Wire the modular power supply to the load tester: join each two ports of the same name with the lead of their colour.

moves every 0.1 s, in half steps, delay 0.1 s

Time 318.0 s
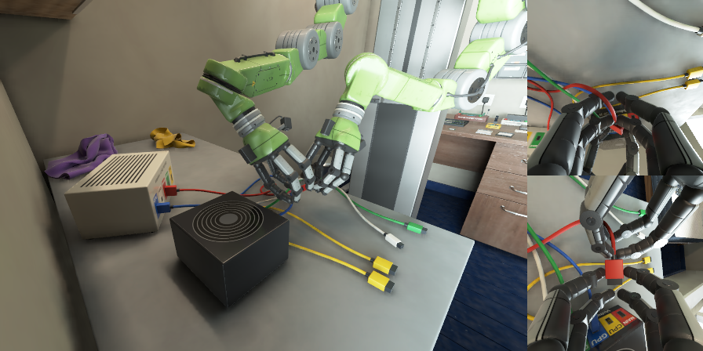C524 R515557358556581481552447433024t518480647i518520647m482510647r482493647e522489433 L528559367461587470551493414001t519508646i518491647m482492643r482509643e623514415

Rt500512496i500482493m500485492r500516491
Rt500524489i500465482m500469479r500532478
Rt500533481i500454469m500458465r500543463
Rm500459467r500541465
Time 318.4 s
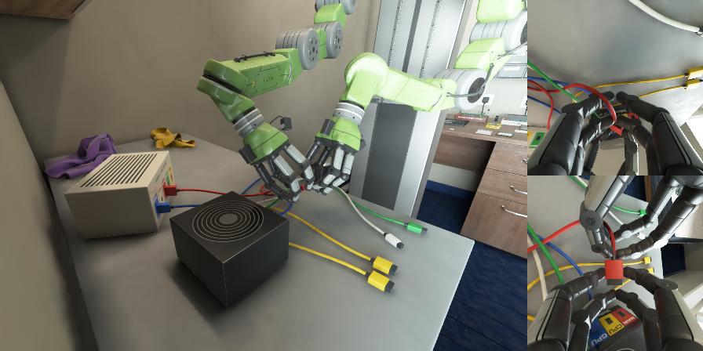C524 R515557358556581481552447433019t518482646i518517646m482506646r482496646e522489433 L528559367461587470551493414001t519508646i518491647m482492643r482509643e623514415

Rr500541466
hold
Rt501531483 Lm500516491
hold
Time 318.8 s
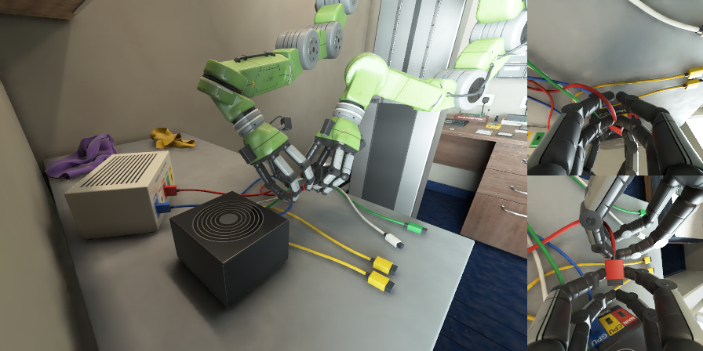C524 R515557358556581481552447433018t518483645i518517646m482505645r482496645e522489433 L528559367461587470551493414001t519508646i518491647m482492643r482509643e623514415

hold
Lt500505500i500495499m500494504r500504503
Lt500511500i500488499m500487505r500511504
Lt500512500i500484499m500482505r500516504
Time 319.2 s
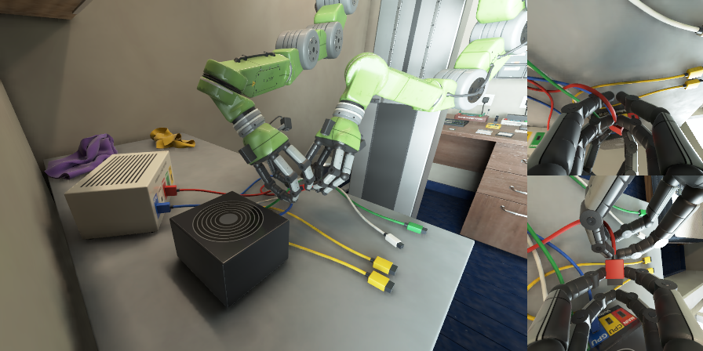C524 R515557358556581481552447433018t519483645i518517646m482505645r482496645e522489433 L528559367461587470551493414003t519509646i518491647m482491643r482510644e623514415

Li500485499m500488502r500516503
Li500489499m500496500r500509501
Li500493500m500501499r500500499
Li500497501m500502499r500496499
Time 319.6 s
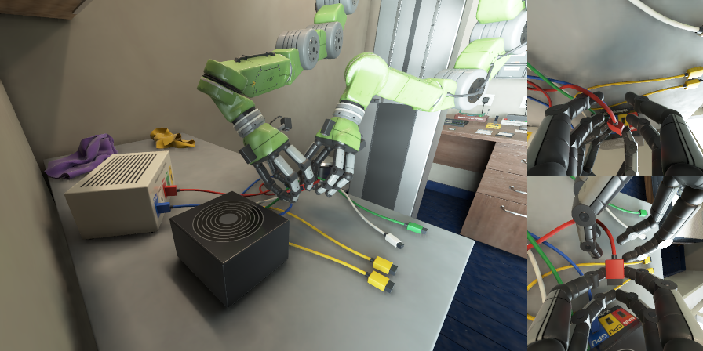C524 R515557358556581481552447433018t519483645i518517646m482505645r482496645e522489433 L528559367461587470551493414030t519521646i518475645m482476647r482526648e623514415

L507486507500500502500i500499501
L515472510502500504500i500501501
L521466510513500513500i500502501
L521468506525500523500i500502501r500499500
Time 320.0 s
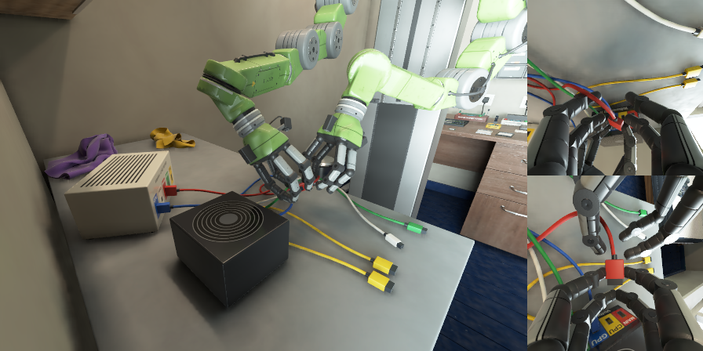C524 R515557358556581481552447433018t519483645i518517646m482505645r482496645e522489433 L529556368460587470551494414032t519521646i518473646m482478647r482522647e625514416

R500496502500508500500 L518480498532500533500i500502500
R500496504500516500500e503502506 L515496490538500536500i500503499e520516514
R498498504500522502500e515522527 L511504487542502536500e507512505
R499500506498524502500e510520519 L508504485542502536500i500503499e494512499
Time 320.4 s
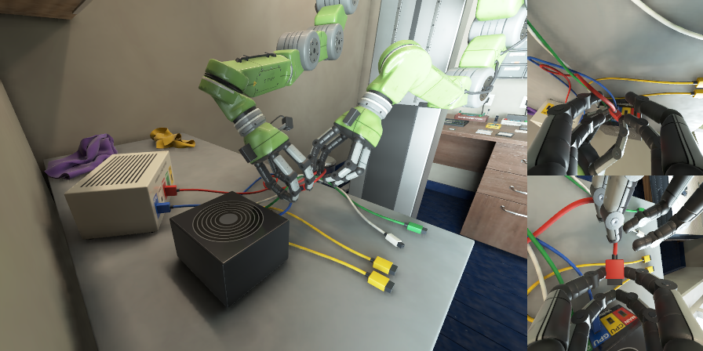C524 R515557358555581478549448430018t519483645i518517646m482505645r482496645e523490435 L532552368442581489550524417030t519521646i518476647m482478647r482522647e631514419

R501500506498520500500e515526527 L508506483544502533500e496506498
R502498504498514498500e507516513 L508506483546504533500e479510478
R502500504500508498500t499531483i501455469 L506506483543506529500
Ri501455469 L504504485539506524500
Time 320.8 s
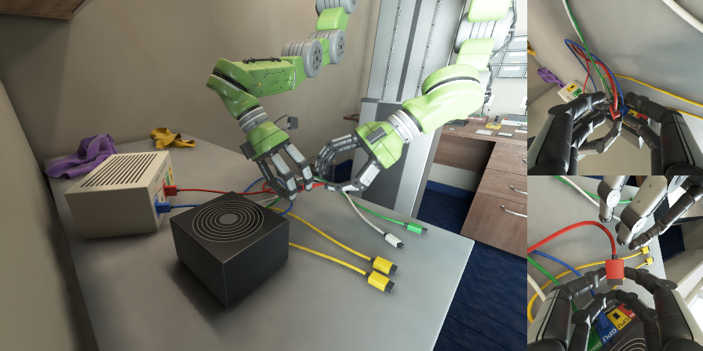C524 R515557359551581470539447424018t519483645i518517646m482505645r482496645e527495440 L533553365424564514538560430027t519521646i518479646m482478647r482521647e629516417

Ri501455469 L505504489534504518500
Ri501455469 L505504491528504515500
Ri501455469 L504502496519504512500
Ri501455469 L502500498513504509500
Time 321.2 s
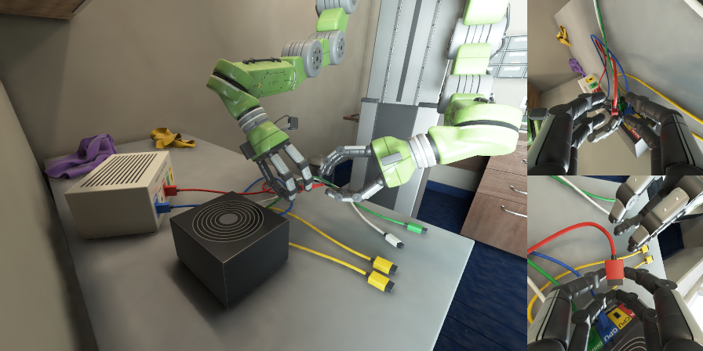C524 R515557358551580469537447424018t518483645i518517646m482505645r482496645e527495441 L534554363417546531525581447027t519521646i518479646m482478647r482521647e625518410

Ri501455469 L502498500506502503500
Ri501455469
Ri501455469
Ri501455469
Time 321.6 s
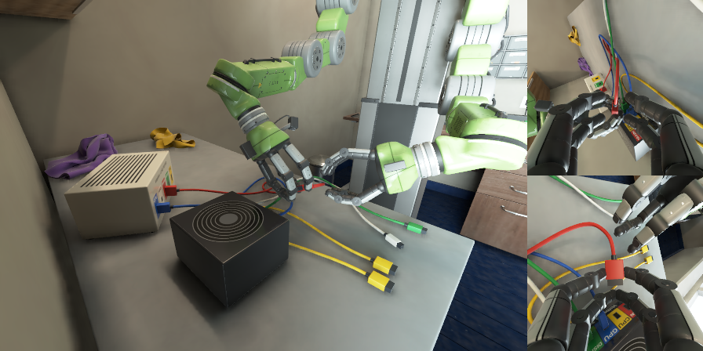C524 R515557358551580469537447424018t518483645i518517646m482505645r482496645e527495441 L534553362415541535521585452027t519521646i518479646m482478647r482521647e624518408

Ri501455469 L498500504
Ri501455469 L489506509496500502500
Ri501455469 L479512512494500503500
L471514515494500503500
L468516516496500502500
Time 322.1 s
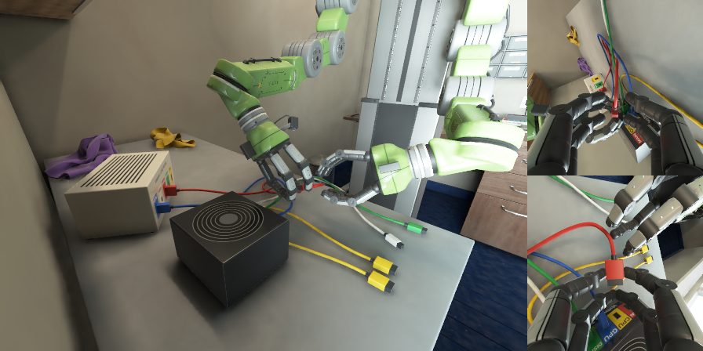C524 R515557358551580469537447424018t518483645i518517646m482505645r482496645e527495441 L532555364415540534520584450027t519521646i518479646m482478647r482521647e623518408

L473512515
L483508510498500500500
L492502505
hold
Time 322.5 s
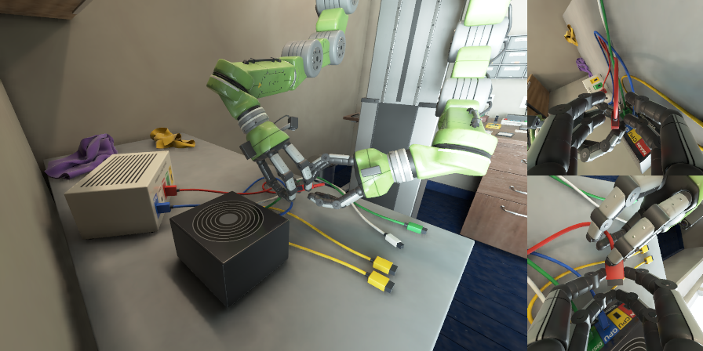C524 R515557358551580469537447424018t518483645i518517646m482505645r482496645e527495441 L526558366415540533519583448027t519521646i518479646m482478647r482521647e622519408

L500498502
hold
Lt500493500i500507500m500507500r500493500
Lt500487500i500509501m500518493r500482493
Li500509501m500518493r500482493
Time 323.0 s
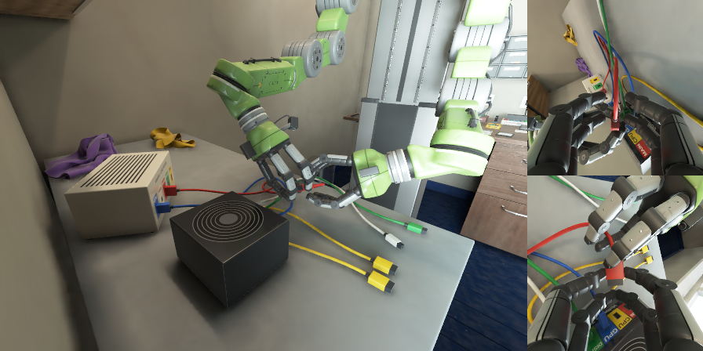C524 R515557359551580469537447424018t518483645i518517646m482505645r482496645e527495441 L525558366415540533519583448024t519520646i518480646m482479647r482520647e622519408

Li500509500m500517492r500483492
Lm500517491r500483491
hold
Lm500516492
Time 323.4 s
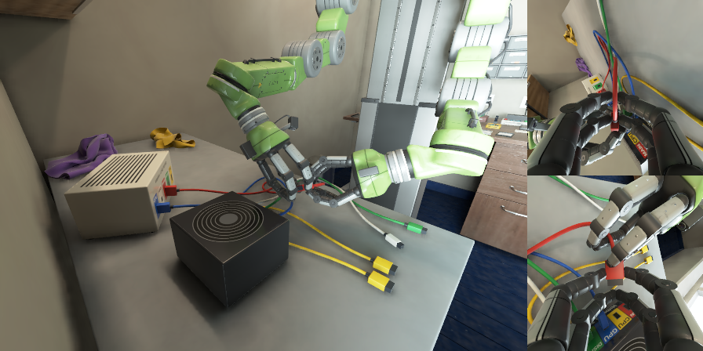C524 R515557358551580469537447424018t518483645i518517646m482505645r482496645e527495441 L525558366415540533519583448002t519509646i518491647m482489643r482512644e622519408

hold
L502498502
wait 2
Rt500518492i501472486m500475485r500526484
Rt500502499i500497499m500497499r500503499
Rt500499500i500501500m500501500r500499500
Rt500498500i500501500m500501500r500499500
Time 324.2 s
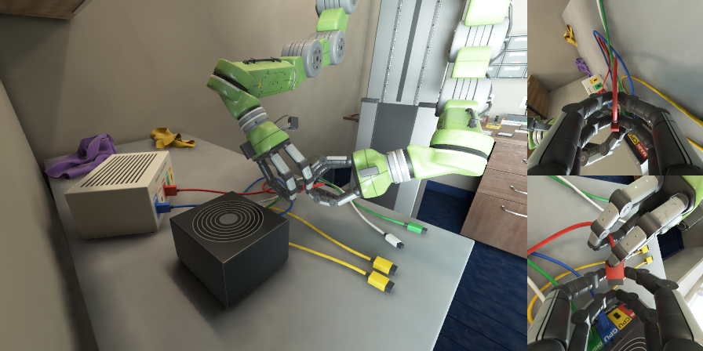C524 R515557359551580469537447424021t518482645i518519647m482507646r482495646e527495441 L525558366415540533519583448000t519508646i518492647m482489643r482512644e622519408

Rt500498500m500501499r500499499
Rt500498500i500501499m500501499r500498499
Rt500492501i500507500m500511500r500489500
Rt500491501i500510500m500517501r500482501
Rt500494501i500508500r500484501
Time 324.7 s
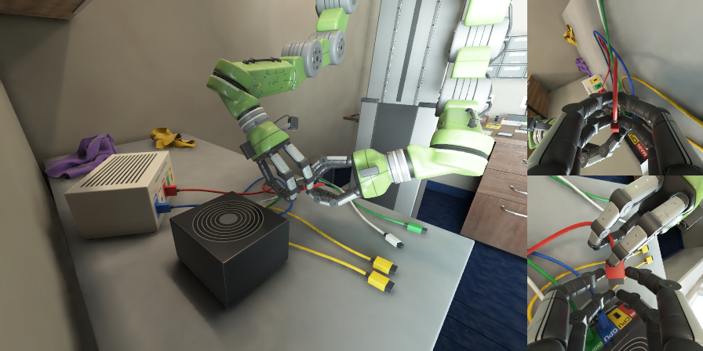C524 R515557359551580469537447424028t518478646i518522646m482511645r482491646e527495441 L525558366415540533519583448000t519508646i518492647m482489643r482511644e622519408

Rt501499500i500501500
R498492504t501502500i500497500m500504500r500495500
R491480509498498502500i500497500
R479466510495496507500t500501500
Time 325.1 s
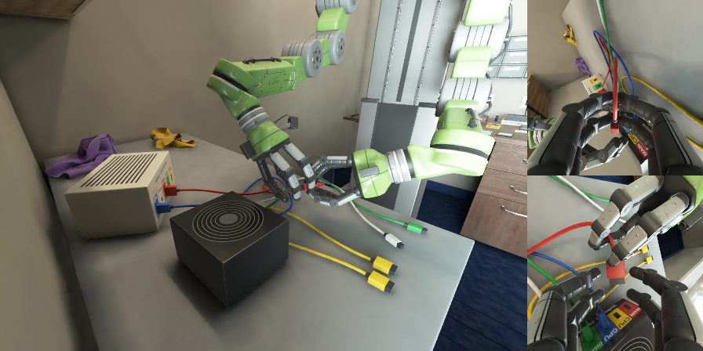C524 R515556359551580469537447424039t519473646i518528647m482525646r482475647e527494441 L525558366415540533519583448000t519508646i518492647m482489643r482511644e622519408

R469454507485490512500
R465454494476484521500
R469470473467476530500
R477486454462472538500 L500500500498498498500
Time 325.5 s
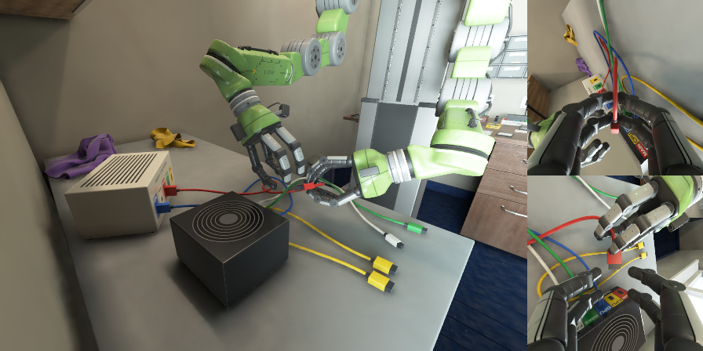C524 R509548359546581464547444432036t519474646i518526647m482526646r482474647e526494443 L525558366415540533519583448000t519508646i518492647m482489643r482511644e622519408

R480492448460470543500 L500500496491494495500
R482494448461470545500 L497502494483490488500
R482496448463470548500 L497504492474486483500
R482496448465472550500 L495506490467482477500
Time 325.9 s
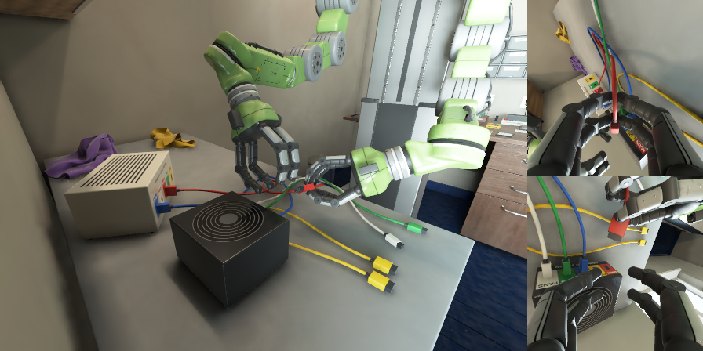C524 R503546348532581450575447462036t519474646i518526647m482526646r482474647e528498443 L525559365415546527525579444000t519508646i518492647m482489643r482511644e623519410

R480496448469474552500 L495506487463480474500
R482496450473474551500 L492508485461480470500
R485498453477478549500 L492508485460480468500
R488506461480482542500 L492508485460480468500
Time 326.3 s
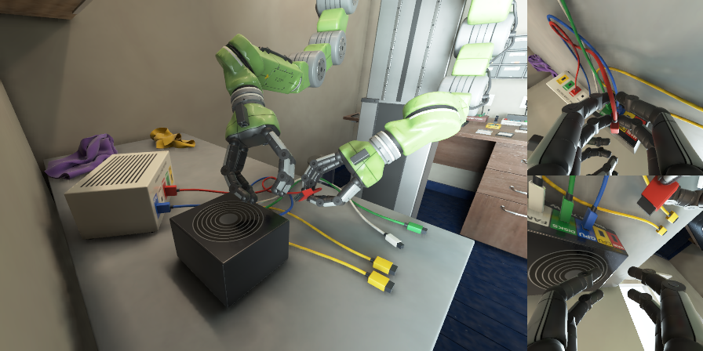C524 R499545336515577437596473489036t519474646i518526647m482526646r482474647e530502441 L524561361424565502546556431000t519508646i518492647m482489643r482511643e626518415

R491514473486486534500 L490508485460480468500
R494520485489490525500 L490508483462482468500
R499522494494494515500 L488510483466484467500
R502522500497498506500 L486518483473486473500
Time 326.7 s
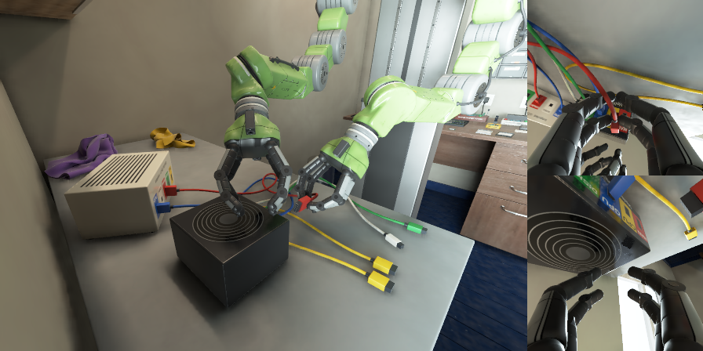C524 R496548329504572430600497502036t519474646i518526647m482526646r482474647e532504440 L522564356443577472565522427000t519508646i518492647m482489643r482511643e624517415

R502520502 L482526480482490482500
R502518502 L484530480489494487500
R502524502 L486524485493496493500
R502528502 L491516491
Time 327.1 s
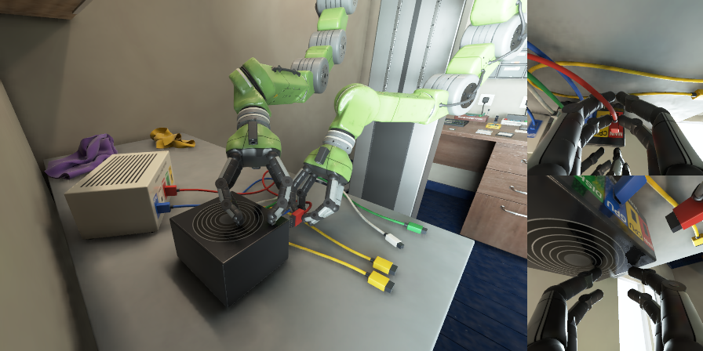C524 R496551329502570429600500503036t518474646i518526646m482526646r482474647e533506440 L519569352458580457572501431000t519508646i518492647m482489643r482511643e616517411

R502530504
Rt500500501
Rt500499501i500500501m500499500r500501500
Rt500503500i500495500m500494499r500506499
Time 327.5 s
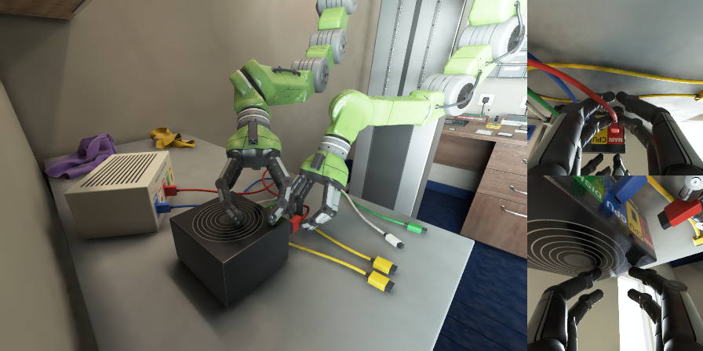C524 R496551329502570428600500503036t518474646i518527646m482526646r482474647e532505440 L518571351459580456573500432000t519508646i518492647m482489643r482511643e613517410

Rt501507498i500490498m500489497r500511497
Rt501506499i500491499m500492498r500508498
Rt501504500i500493500m500498500r500502500 L498502496
Rt501500500i500495500m500503501r500497501
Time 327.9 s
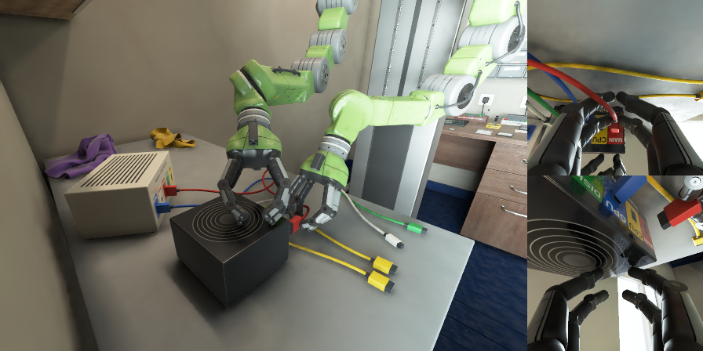C524 R496551329502570428600500503032t518477646i518526645m482517644r482483644e532505440 L518571351459580456573500432000t519508646i518492647m482489643r482511643e613517410

Ri500496501m500505501r500496501
Rt500499500i500497501r500496501
R500528504m500503501r500497501
Rt500499501i500498501m500503501r500497501
Rt501498501r500498500
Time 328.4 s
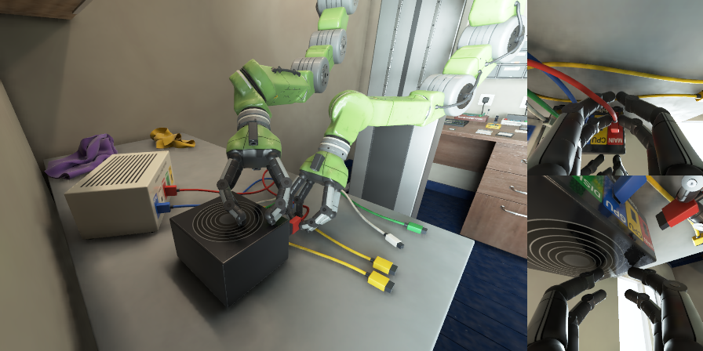C524 R496551329503570428600500503033t518477645i518526645m482522646r482478646e532505440 L518571350459580456573500432000t519508646i518492647m482489643r482511643e613517410

hold
Ri500498501r500499500
Ri500499501
Rm500501500r500499500
L498502496
L495504492500502498500
